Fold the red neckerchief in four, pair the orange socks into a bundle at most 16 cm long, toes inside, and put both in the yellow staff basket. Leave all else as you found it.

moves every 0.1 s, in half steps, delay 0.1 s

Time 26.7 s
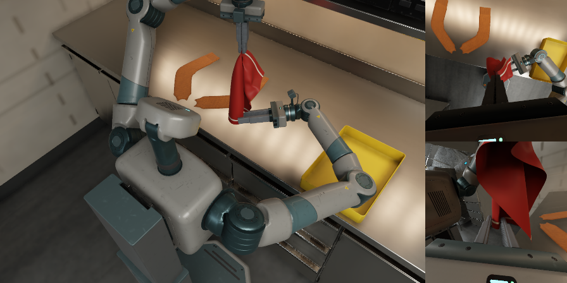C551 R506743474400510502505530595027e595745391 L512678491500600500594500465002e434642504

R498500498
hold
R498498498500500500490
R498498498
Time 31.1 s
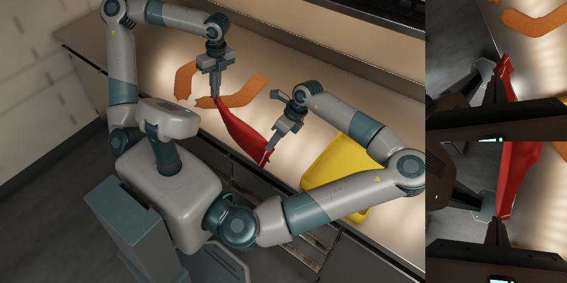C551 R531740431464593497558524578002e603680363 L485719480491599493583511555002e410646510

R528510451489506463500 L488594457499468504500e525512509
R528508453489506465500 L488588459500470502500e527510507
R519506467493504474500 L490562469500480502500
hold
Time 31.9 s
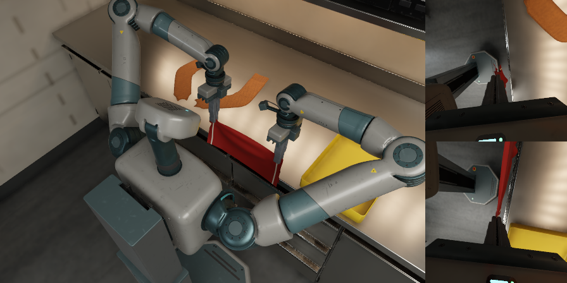C551 R537742421491599490567513573002e598670363 L483740470490599490567514573002e416648512

hold
hold
L500498500
hold
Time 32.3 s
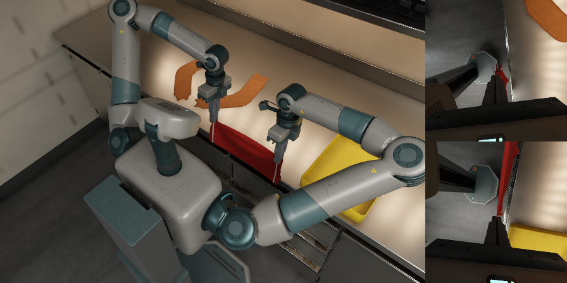C551 R537742421491599490567514573002e598670363 L483739470490599490567514573002e416648512

hold
hold
L498498498
hold
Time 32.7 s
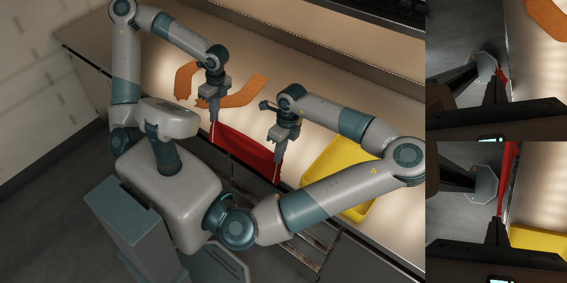C551 R537742421491599490567514573002e598670363 L483739471490599490567514573002e416648512

hold
hold
R500506500 L500506500
R507540507 L507542507
R519578518 L516580522e537540528
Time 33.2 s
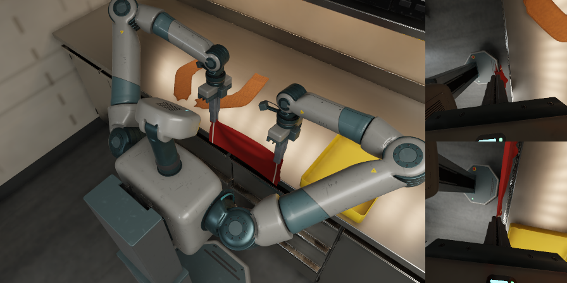C551 R537742421491599490567514573002e599670363 L483740470490599490567514573002e416648512

R536594536498500502500 L533598541498498502500e550554535
R552586555497500504500 L549592559495498503500e556560534
R565566572495500505500 L563574572495500503500e559560532
R572550580495500505500 L569558581495500503500e560560526
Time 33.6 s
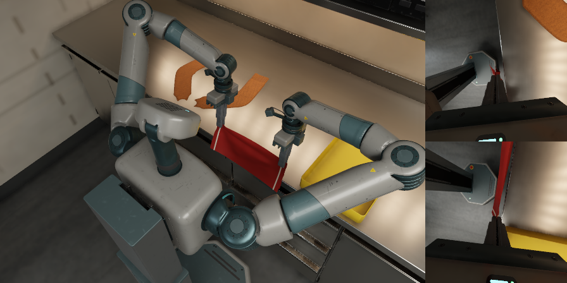C551 R544758428489599488566516573002e601680368 L490756478489599488566517573002e424656517

R575540584495500505500 L572548586495500505500e563558523
R575538584495500505500 L574546586495500505500e568560518
R573540582493500505500 L575546584495500505500e571562514
R570544579493500505500 L571548582495500505500e573564511
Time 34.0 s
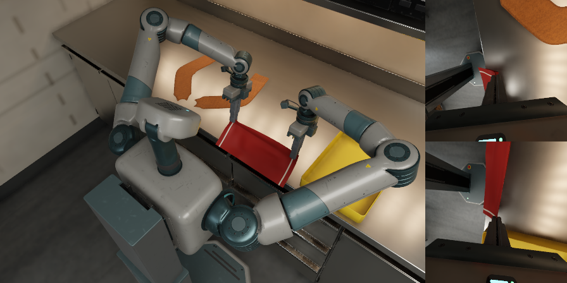C551 R558766443485598484566522572002e602688375 L503765493485597483566522572002e434667521

R568546577493500505500 L570548579495500505500e574564507
R566546577495500505500 L568548579495500505500e579570504
R565548574495500505500 L568548579495500505500e584574498
R565550574495500505500 L568548577495500507500e592578490
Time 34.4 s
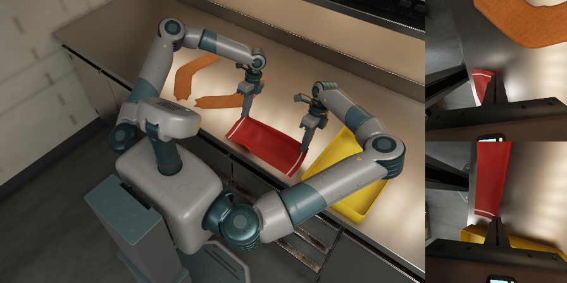C551 R570774456481596479564528571002e600695386 L516774507481596479565528571002e447678522

R565550574493500505500 L568550577493500507500e595584482
R562546569495500505508 L565546572495500505510e595584476
R543528549498500500500 L547530552500500500508e565560482
R525510529505500497516 L527510528505500497510e535528489
